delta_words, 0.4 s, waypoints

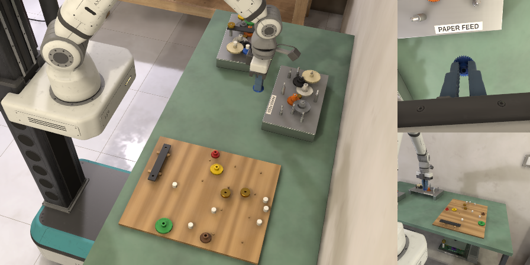R 180 927 979, 0 100 0, -32 0 -95, 12. Base. Camera 1893, 0 76 65, 100 0 0

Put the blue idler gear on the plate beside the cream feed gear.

R right 119 up 7 away 98 tipaway 0 close 12
